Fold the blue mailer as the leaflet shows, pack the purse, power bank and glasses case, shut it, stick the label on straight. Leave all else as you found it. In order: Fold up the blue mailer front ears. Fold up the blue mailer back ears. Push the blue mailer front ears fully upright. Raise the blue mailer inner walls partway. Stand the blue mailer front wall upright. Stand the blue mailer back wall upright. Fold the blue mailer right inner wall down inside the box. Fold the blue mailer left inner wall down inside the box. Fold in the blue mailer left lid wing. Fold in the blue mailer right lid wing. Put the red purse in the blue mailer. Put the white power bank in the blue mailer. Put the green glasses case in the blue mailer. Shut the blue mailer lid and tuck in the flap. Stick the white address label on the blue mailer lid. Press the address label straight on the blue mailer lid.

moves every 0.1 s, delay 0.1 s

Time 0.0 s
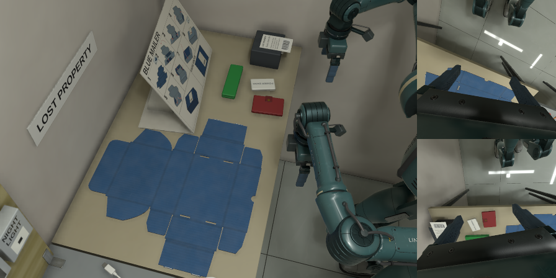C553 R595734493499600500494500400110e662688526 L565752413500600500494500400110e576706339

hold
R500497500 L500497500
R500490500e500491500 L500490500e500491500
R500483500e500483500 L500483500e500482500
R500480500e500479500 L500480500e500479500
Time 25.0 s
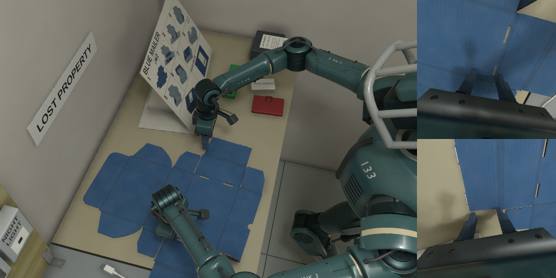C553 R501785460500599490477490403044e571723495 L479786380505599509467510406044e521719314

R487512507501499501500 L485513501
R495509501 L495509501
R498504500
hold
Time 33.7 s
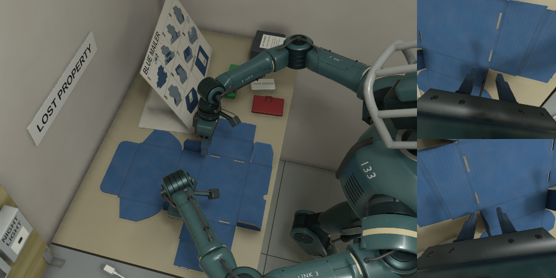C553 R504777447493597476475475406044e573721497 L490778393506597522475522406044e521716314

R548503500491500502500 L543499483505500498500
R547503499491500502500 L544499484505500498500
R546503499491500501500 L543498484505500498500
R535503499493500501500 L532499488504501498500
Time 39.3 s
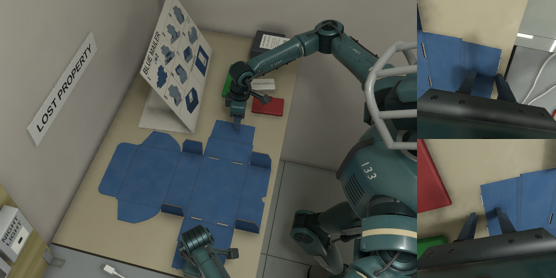C553 R528788480499600491482491402044e597722513 L499789355504600508469509406044e533717287

R499504499
R497502492 L498502502
R495501486e491499496 L496501504
R495501484e491498496 L496501506
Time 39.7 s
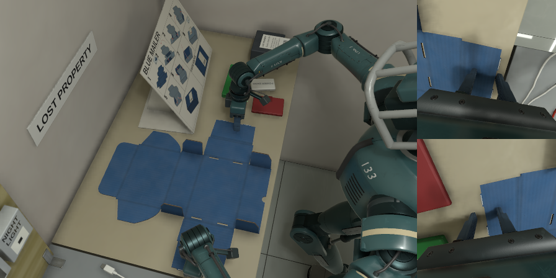C553 R528788480500600492481492402045e597722513 L499789355504600508469509405044e533717288

R497501490 L499501506
R499501495
R499500497499500501500 L501500503501501500500
R499496497496500504500 L501496503505500502500
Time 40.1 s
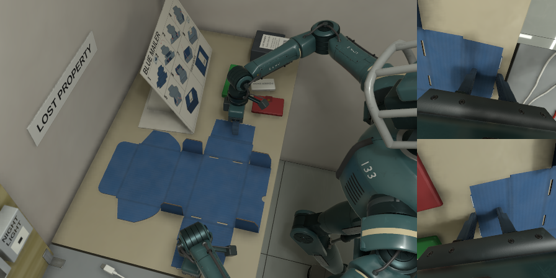C553 R527788476500600492481492402045e594721512 L497789357504600507469508405044e532717289

R499491497493501508500 L501491503510500504500
R500487496493501513500 L501487503513499508500
R500486495495502516500 L502485504513498512500
R499485494498503518500 L502484505510497516500
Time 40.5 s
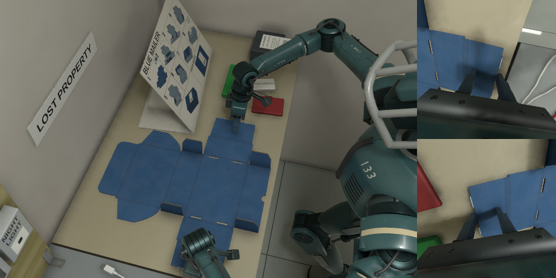C553 R527785476489598486481484403045e600720514 L497787357498598518469516406044e536717283

R498483492500504519500 L502483507508496517500
R497482492502506518500 L501482508506493517500
R496480490503509515500 L501480510505491514500
R494477489502511508500 L501477513503490507500
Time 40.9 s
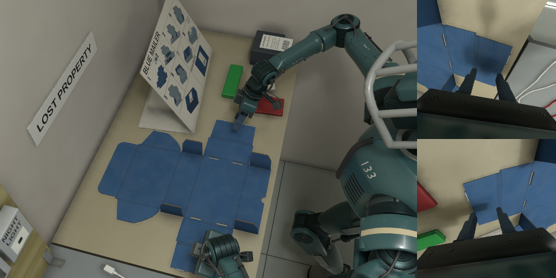C553 R526778473463592488480479404044e611719518 L498779359473592528471520407044e542716276

R493474487499510500500 L501475514501490500500
R493473482495504493500 L503473519501496492500
R494473479492498490500 L506473522502502486500e484487516
R497482485493497492500 L505481516502503490500
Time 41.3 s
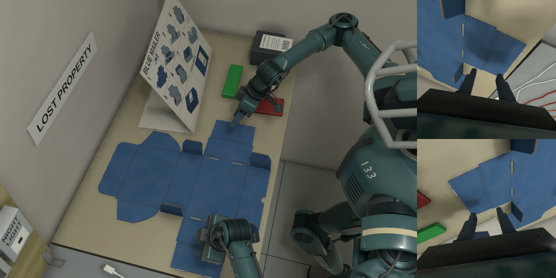C553 R523767467459591491469478408044e606717517 L499769366468591527481522404044e539714279

R499493494 L503493506501502496500
hold
hold
hold
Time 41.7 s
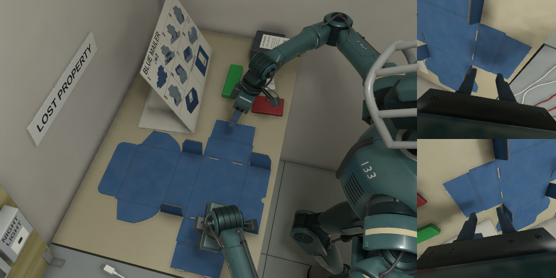C553 R523763463466593485470474408044e602716516 L500764370478593530481526405044e537711282

hold
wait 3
R504515509502497494500 L497514491496503496500
R507529518504494488500 L495528481491506492500
R507535521504492485500 L494536476489508489500
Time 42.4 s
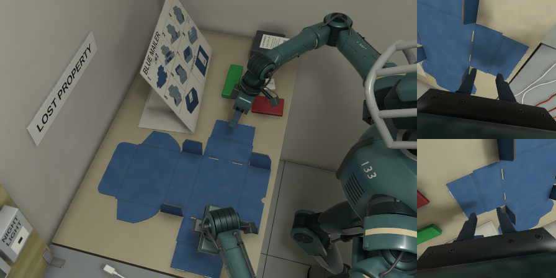C553 R524767466472595486471477407044e602717515 L499768367482595527479523405044e536712282

R507533520504492486500 L493533477489508489500
R507532520505493487500e488504495 L494533477490508490500
R506531519504494488500 L495531479491507491500
R504525512503496492500 L497526486493505494500
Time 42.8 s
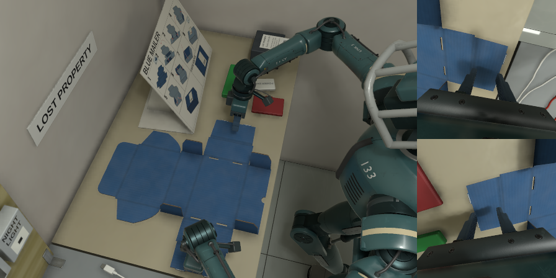C553 R527781474493599489478488403044e598719514 L497783357500599513470512405044e534716285

R503520505501498495500 L498520496
R500511500 L501511505e496501506
R499504498 L502503510500500500500
R499502496 L503501511
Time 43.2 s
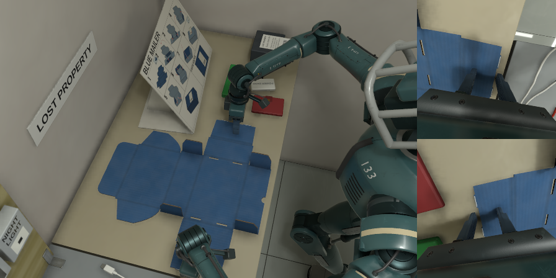C553 R528788477500600491480491402045e595721512 L497789356504600508468509406044e532718288

R498501494 L502501507
L501501504500500500500
R498501495499499501500
R499501495
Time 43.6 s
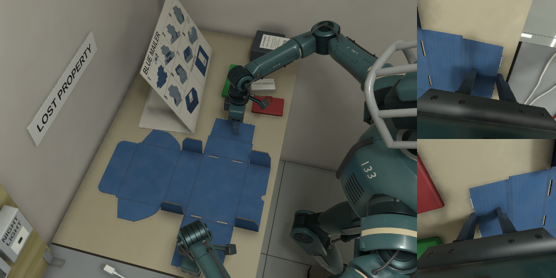C553 R527788476500600492480492402045e595721512 L497789358504600507468508406044e531718290

hold
L501500503
R499499495496499503500 L501498503505500501500
R499497495494500506500 L501496503508500503500
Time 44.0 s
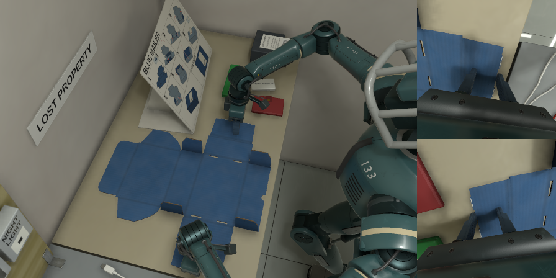C553 R527788476500600493480493402045e595721512 L497789358503600507468508406044e531718290

R499493495494500508500 L501493504509500504500
R499490495494500509500 L501490504509500505500
R498488494495501512500 L501488505510499507500
R498487493496502514500 L501487506510498510500
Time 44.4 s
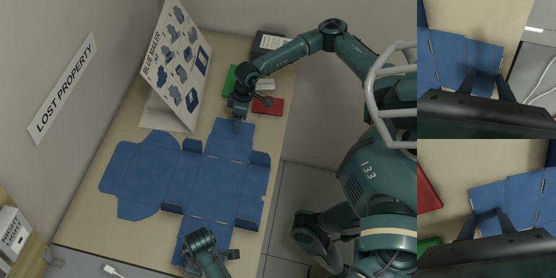C553 R527785476489598486480484403045e600721514 L497787358497598518468516407045e535718285

R498486491498502516500 L502486507509497513500
R498486490500503517500 L503485508508497515500
R496483488501505517500 L503483511507495515500
R495481487501507515500 L502482512506493514500
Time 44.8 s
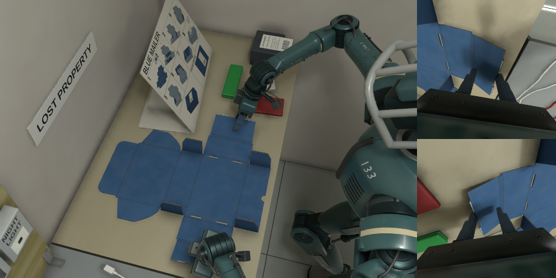C553 R527780475466593488479481404045e610720517 L497781359477593527469520407044e541717278

R496487490500505510500 L502487510505494509500
R499495494 L501495505503498503500
hold
hold
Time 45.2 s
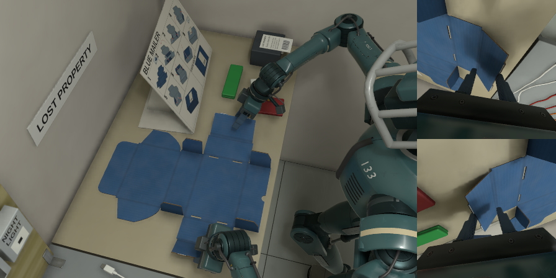C553 R526775473455589493476480405045e613719518 L497776362465589529473520406044e542717276

R496489492499504499500 L501490508500496498500
R493479486498508497500 L502479515500492496500
R492472479494504493500 L505472522502496491500e484489516
R493470474490498489500 L507470526504503486500e483486519
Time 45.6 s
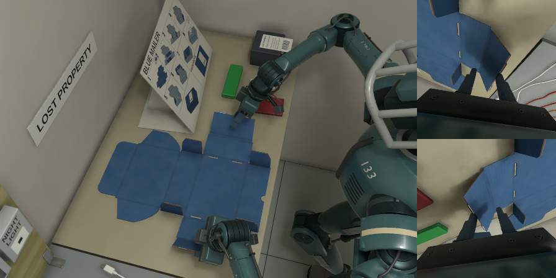C553 R525771470457590494470480407045e609719517 L498772364466590527479520404044e540716279

R492469466488494488500e469490491 L510469533504507483500
R491471460489493488500 L512471538503507483500
R491479462494493487500 L512480537499507486500
R492489467500493486500 L511490533493508489500
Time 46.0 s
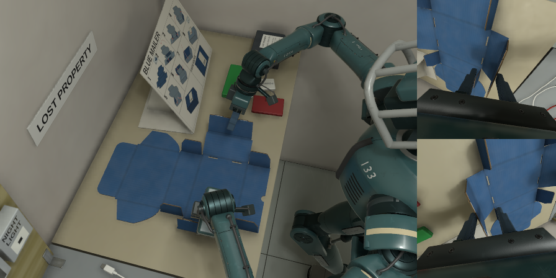C553 R521757455476594477472470409045e596715513 L502759379491594532479529407044e532710289

R492495470505494487500 L509496531489506491500
R492498472508497489500 L508498528488503493500
R495500482506499494500 L505500517
L502500507498501499500
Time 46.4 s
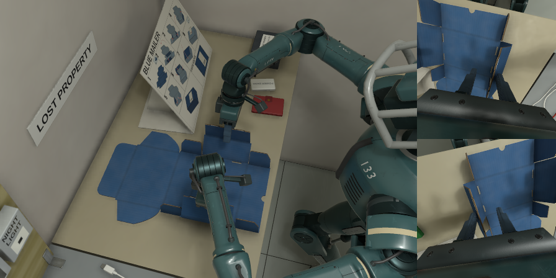C553 R518755442495598483474482405045e578712502 L506757392505598517475518405044e523707308

R500500500500500500500 L500500500500500500500
hold
hold
hold
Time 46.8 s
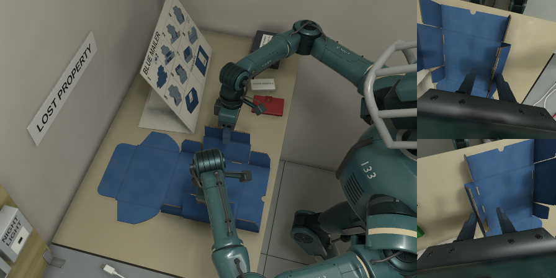C553 R518755442496599483474483405045e575711500 L506757392505598517475517405044e522707310

L500501501
R500501501 L500501500
R502497515502499499500 L496498485498499501500
R504493534505498499500 L490493464495498501500
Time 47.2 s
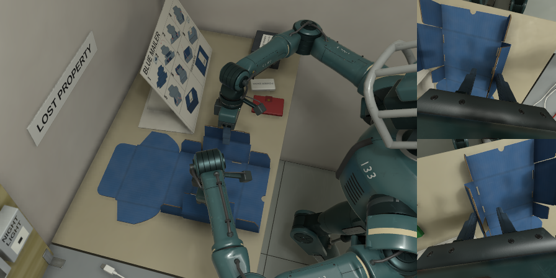C553 R518755443496599484474483405044e575711501 L506757392505598517475517405044e522707310

R504488539509498498500 L489488458491498502500
R505485532513499497530 L491486466487499503500
R511491515511505497500 L491492487489505503500e498487509
R520500498505513498500 L489501510495513502500e494494519
